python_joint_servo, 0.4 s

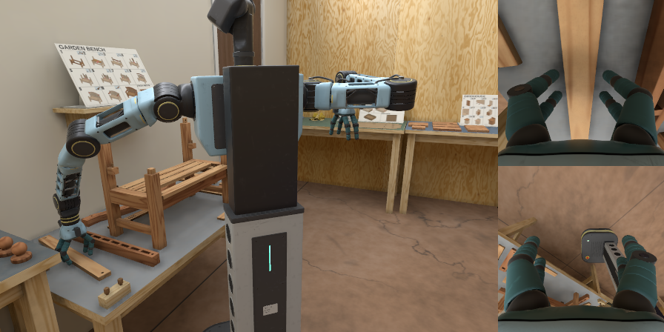R joints 91 130 -80 134 -83 98 4, 218 -468 411, 0 0 -100, -100 0 0, 112, tips 19 -66 131, 19 66 131, -19 66 131, -19 -66 131. L joints 27 72 -83 54 -66 37 -84, 272 606 25, -1 -1 -100, 61 -79 0, 60, tips 18 38 131, 19 -38 131, -19 -38 131, -19 38 131. Torso joints 714. Base. Camera -915 273 648, 92 -27 -27, -29 -96 -3
right.servo_j([1.583, 2.271, -1.393, 2.341, -1.447, 1.709, 0.078])
right.gripper.move(0.112)
right.move_thumb(0.019, -0.066, 0.131)
right.move_index(0.019, 0.066, 0.131)
right.move_middle(-0.019, 0.066, 0.131)
right.move_ring(-0.019, -0.066, 0.131)
left.servo_j([0.466, 1.249, -1.455, 0.938, -1.149, 0.644, -1.465])
left.gripper.move(0.060)
left.move_thumb(0.018, 0.038, 0.131)
left.move_index(0.019, -0.038, 0.131)
left.move_middle(-0.019, -0.038, 0.131)
left.move_ring(-0.019, 0.038, 0.131)
torso.move(0.714)
base.move(0.000, 0.000, 0.000)

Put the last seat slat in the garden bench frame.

left.servo_j([0.460, 1.230, -1.454, 0.914, -1.146, 0.637, -1.473])
left.gripper.move(0.058)
left.move_thumb(0.018, 0.035, 0.131)
left.move_index(0.019, -0.036, 0.131)
left.move_middle(-0.019, -0.035, 0.131)
left.move_ring(-0.019, 0.035, 0.131)
